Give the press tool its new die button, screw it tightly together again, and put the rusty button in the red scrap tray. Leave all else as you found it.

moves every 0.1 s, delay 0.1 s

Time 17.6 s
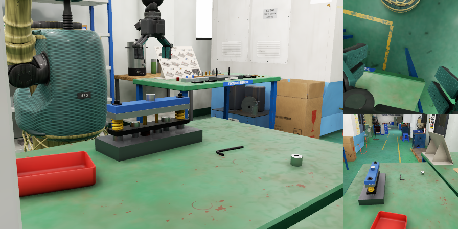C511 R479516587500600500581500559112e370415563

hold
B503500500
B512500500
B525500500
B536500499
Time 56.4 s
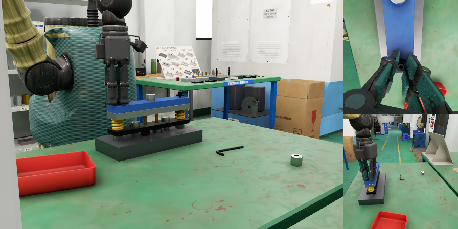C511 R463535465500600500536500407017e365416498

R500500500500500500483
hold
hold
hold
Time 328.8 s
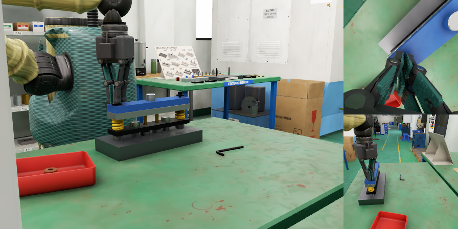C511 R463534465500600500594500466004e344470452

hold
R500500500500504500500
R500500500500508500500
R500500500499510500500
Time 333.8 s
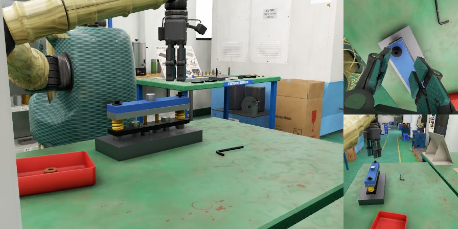C511 R501523496500600500498500400044e399495439

R506499505500477500500e506499501
R503500502500488500500
R501500501
hold
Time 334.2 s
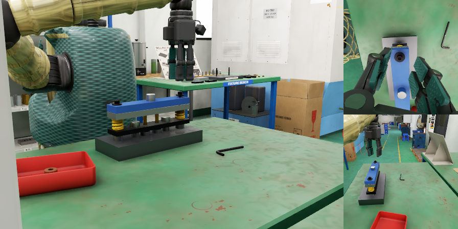C511 R504523498500600500535500406044e402491440

hold
hold
hold
R500500501500503500473
R500500501501506499500
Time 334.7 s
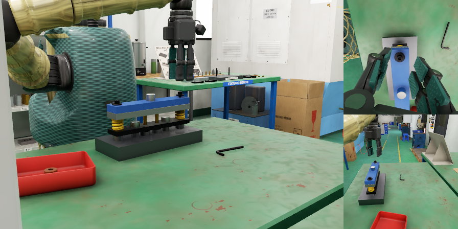C511 R504523498500600500535500406044e402491440

R499501500500510499500
R499501500500513500500
R499501501500515500500e498497501
R500502501500516500500
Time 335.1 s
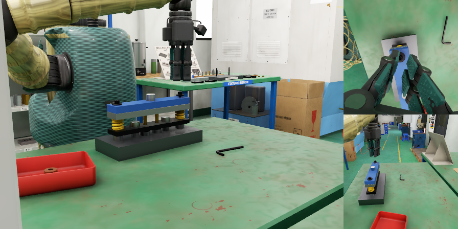C511 R504523498500600500521500402017e401490441

R499504501500516500500
R499507501500515500500
R500514501500510500500e499505498
R501520500e500512496
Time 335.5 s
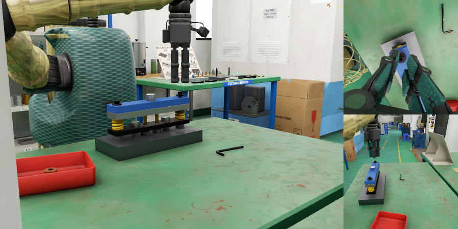C511 R503525498500600500498500400017e400488441

R500520500
R500514500
R500506501
R500502501
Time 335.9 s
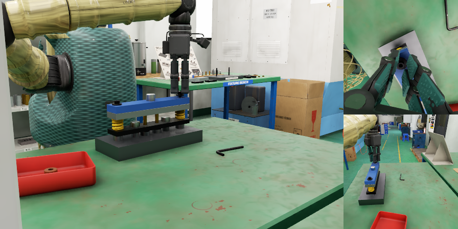C511 R503532498500600500495500400017e400492440

hold
R500500500500500500483
hold
hold
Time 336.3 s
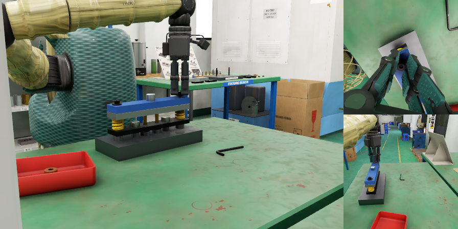C511 R503533498500600500495500400015e400492440

hold
hold
hold
R500499501500522500500e498494501
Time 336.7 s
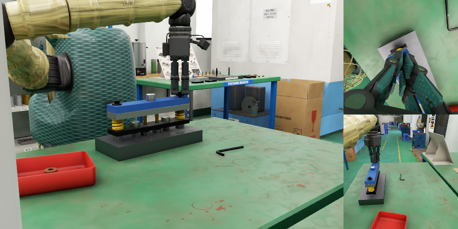C511 R503533498500600500495500400007e399492440

R500499501500544500500
R500499500500552500500e495482505
R500499500500552500500
R500499500500552500500e495481506
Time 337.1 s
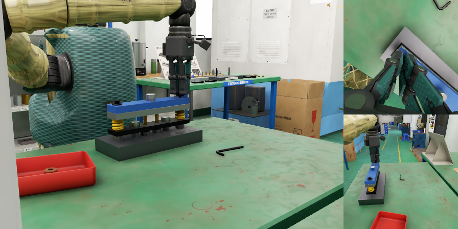C511 R503533498500600500446500416007e398487441

R500499500500552500500e496483506
R500499500500552500500e496483506
R500499500500553500500
R500499500500553500500e496478509
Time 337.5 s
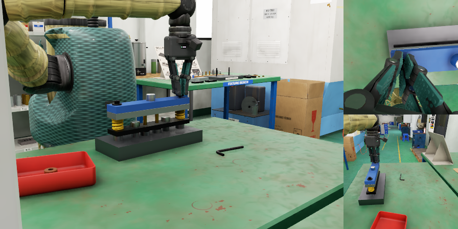C511 R503533498500600500403500477007e396480443

R500499500500554500500e496480509
R500499500500555500500e497479510
R500499500500555500500e497477511
R500499500500555500500e497476512
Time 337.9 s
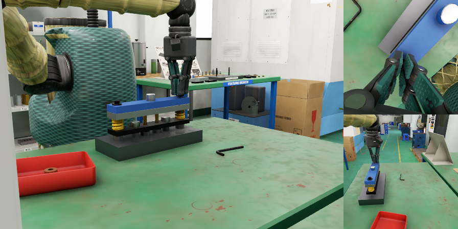C511 R503533498500600500416500555006e394471447

R500499500500555500500e497476513
R500499500500555500500e497476514
R500499500500555500500
R500499500500555500500e498474517
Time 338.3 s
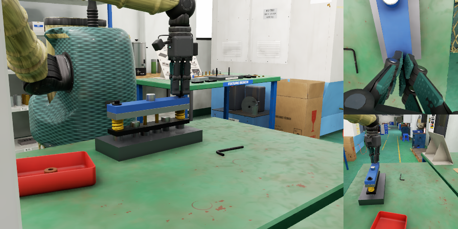C511 R503533498501600500483500599006e393460453

R500498500500555500500e499476517
R500498500500555500500
R500498500500555500500e500472522
R500498500500555500500
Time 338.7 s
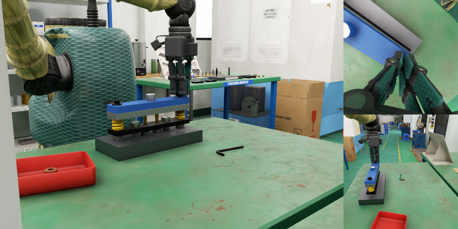C511 R503534498501600500561499579006e392449461

R500498500500554500500e501472525
R500498500500555500500e502473526
R500498500500555500500
R500498500500555500500e505470533
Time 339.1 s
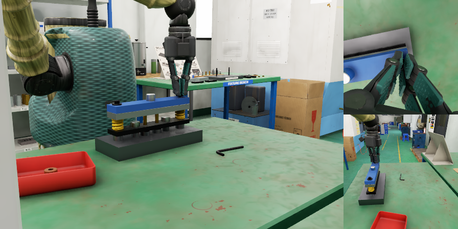C511 R503534498501600500600499510006e392437471

R500498500500554501500e506472533
R500497499500540500500
R500497499499519500500
hold
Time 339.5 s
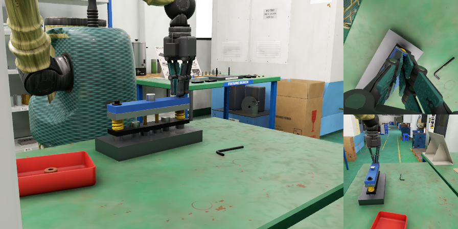C511 R503534498500600501580500440006e394426484

hold
R500497500500498500510
R500497500500493500500e498504494
R500497501499475500500e496514482
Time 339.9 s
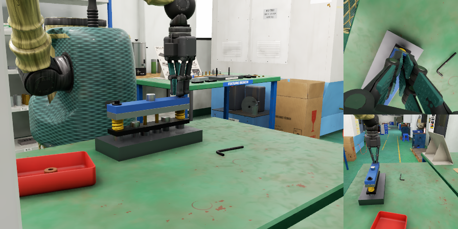C511 R503534498500600501578500437010e395425485

R500499501499456500500
R500500500500447501500e495529467
R500500500500445501500
R500501500500445500500e498530470
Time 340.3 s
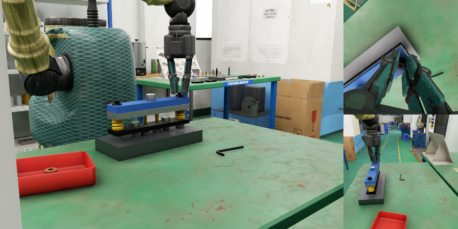C511 R503533499500600500599500487017e393434475

R500500501500445500500e498531471
R500501500500446500500
R500501500500446501500e501528477
R500500501500445501500
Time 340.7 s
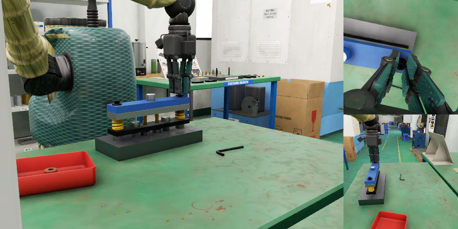C511 R503533498501600500577499564017e392446463

R501501500500445500500e502528480
R501501500500446500500e502528481
R500500501500446500500e503527483
R500500501500445500500
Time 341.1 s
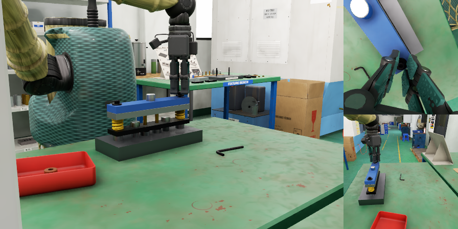C511 R503533498500600500506500600017e392458454

R500501501500445500500e504524487
R500501500500446500500e505525487
R501500500500446500500e505524488
R500500500499445500500e505522490
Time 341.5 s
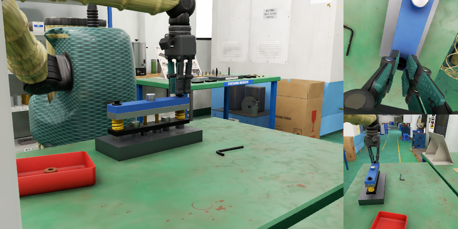C511 R503533498500600500431500573017e394468448

R500500501499445500500
R500500501500446500500e505521492
R500500500500446501500e506523491
R500501500500446500500
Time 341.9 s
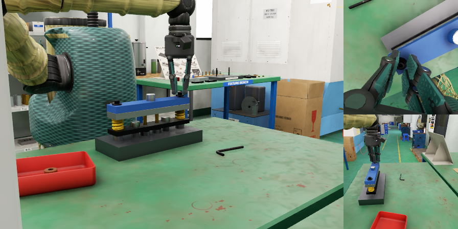C511 R503532498501600500400501500017e396477444

R501501501500447500500e505518494
R500501501500448500500e506521494
R501501500500448500500e506521494
R500501500500448500500e506519495
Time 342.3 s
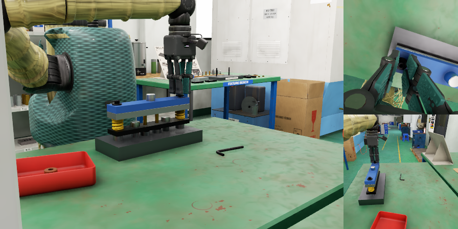C511 R503533498500600500430500428017e398486441

R500501500500449500500e506517496
R500501500500464500500
R500501500500485500483
R500500501499512500500e500497501
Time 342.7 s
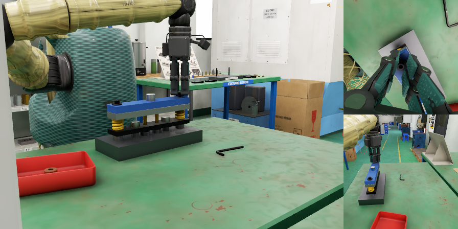C511 R503533498501600501491501400017e399493439

R500500501500536500500
R500500501500549500500e496484504
R500500501500553500500
R500499501500553500500e496483505
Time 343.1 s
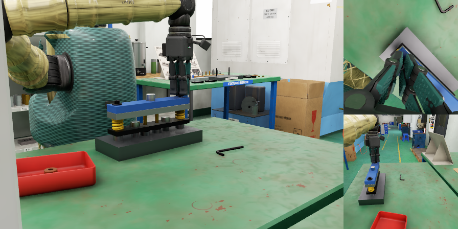C511 R503533498501600500452500412007e398489440

R500499501500553500500
R500499500500552500500e496481507
R500499501500552500500
R500499501500553500500e496480508
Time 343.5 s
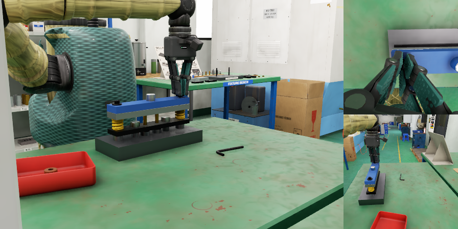C511 R503534498500600500404500472007e396481443

R500499501500554500500
R500499501500554500500e496479509
R500499501500555500500e497480509
R500499501500555500500
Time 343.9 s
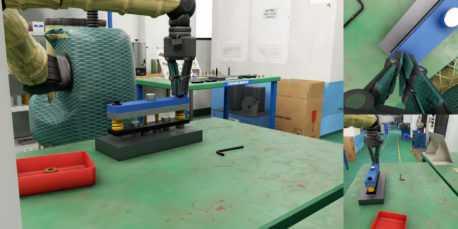C511 R503534498500600500413500549007e395472447

R500499501500555500500e497477512
R500499501500555500500
R500499501500555500500e497477513
R500499501500555500500
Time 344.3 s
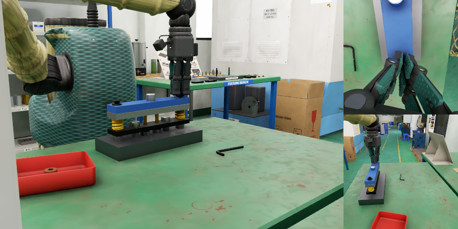C511 R503534498500600500477500597006e393462452

R500499500500555500500e497475516
R500499501500555500500
R500498501500555500500e498474519
R500498501500554500500
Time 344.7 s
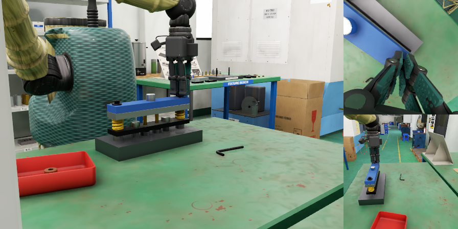C511 R503534498500600500556500583006e392451459

R500498501500554500500e500473523
R500498501500555500500e501472525
R500498501500555500500e501471527
R500498501500555500500e503470530
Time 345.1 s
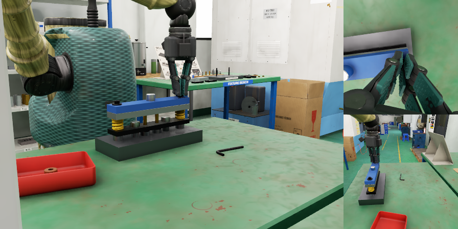C511 R503534498500600501599500516006e392440469

R500498501500555500500e504470533
R500498500500546500500
R500498500499525500500e502487517
R500497500499508500500
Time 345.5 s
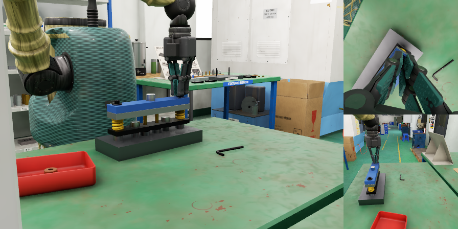C511 R503534498500600501582500442006e394428482

R500497500500501500500
hold
R500499501500500500500
hold
hold
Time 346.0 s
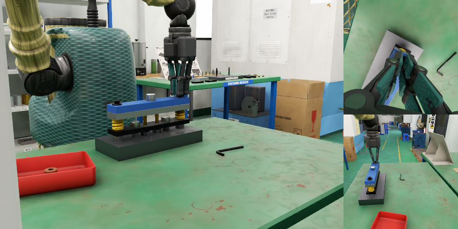C511 R503534498500600500577500436006e394427483

hold
R500498501500498500510
R500497501500493500500
R500497501500475500500e496514483
R500499500500456501500
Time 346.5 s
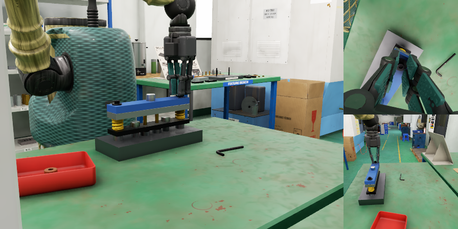C511 R503533499500600500580500440017e394427483

R500500498500447501500e495530467
R500500500500445500500
R500500501500445500500e497530470
R500500501500446500500
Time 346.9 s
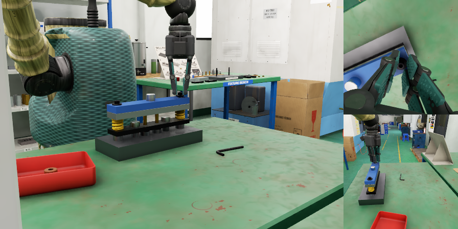C511 R503533499500600500600500508017e392438470

R501501500500446500500e500529476
R501501500500445500500e501530477
R500501500500445501500e502528479
R500500500500446501500e502526482
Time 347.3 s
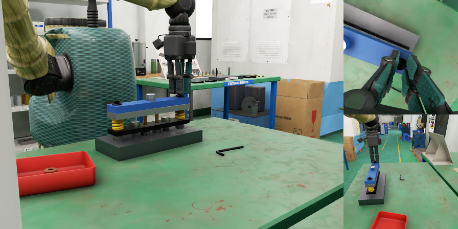C511 R503533499501600500562500578017e392451459

R500500501500446500500e502526483
R500500501500445500500e503525484
R500500500500445500500e504524486
R501501500500446500500e504524487
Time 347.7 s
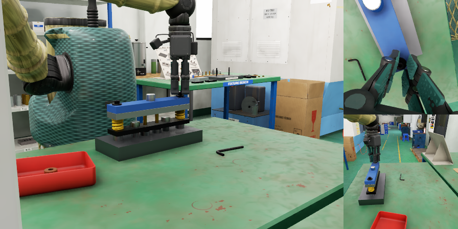C511 R503533499500600500485500599017e393462452

R500501500500446500500e504523489
R500500500499445500500e504523489
R500500501500445500500
R501501501500445500500e505521491
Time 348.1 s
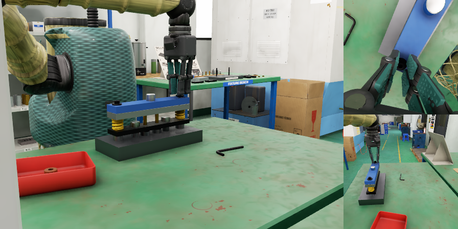C511 R503533498500600500418500557017e394472447

R500501500500446500500e505523491
R500500500500446500500e505522492
R500500500500446500500e506519494
R500500501499447500500e506519494
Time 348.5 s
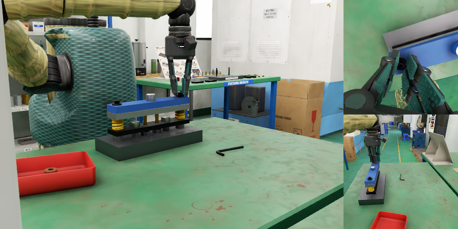C511 R503533498500600500402500480017e396481443

R500501500499448500500
R500502500500448501500e507519495
R501501501500448500500
R501502500500449500500e507519496
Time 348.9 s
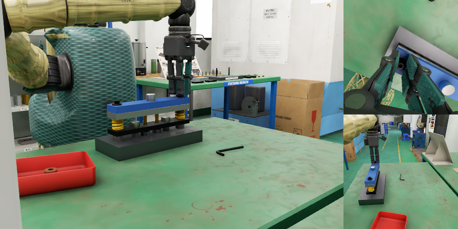C511 R503533498500600500445500416017e398489440

R500501500500464500500
R500500500500485500483
R500500501500512500500e499496501
R500500501500536500500e498489503
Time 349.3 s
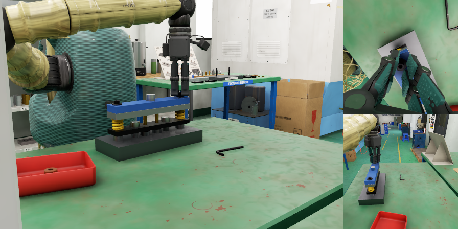C511 R503534498501600500494500400016e400494439

R500500501500549500500e496484504
R500500501500553500500
R500500501500553500500e495482505
R500500501500552500500
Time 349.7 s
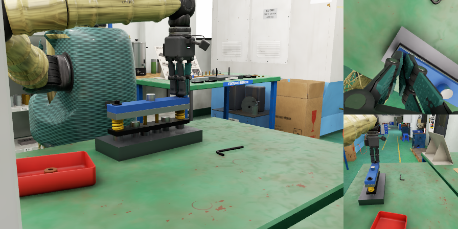C511 R503534498501600500435500424006e398488441

R500500501500552500500e496482506
R500500501500552500500
R500500501500553500500e496481507
R500500501500554500500
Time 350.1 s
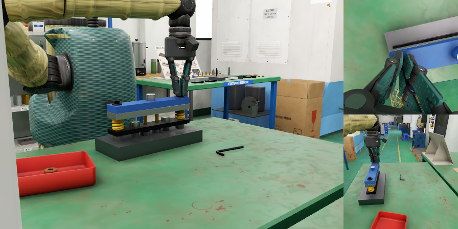C511 R503534498500600500400500491006e396480443

R500500501501554500500e496481508
R500500501500555500500e496480509
R500500501500555500500e496479510
R500500501500555500500
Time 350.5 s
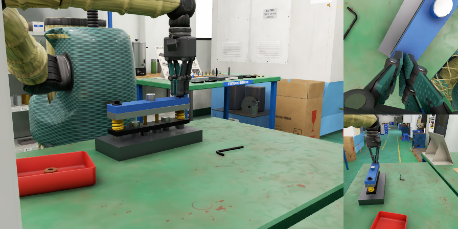C511 R503534498500600500425500566006e394471447

R500499501500555500500e497477512
R500499501500555500500
R500499501500555500500e497476514
R500499501500555500500
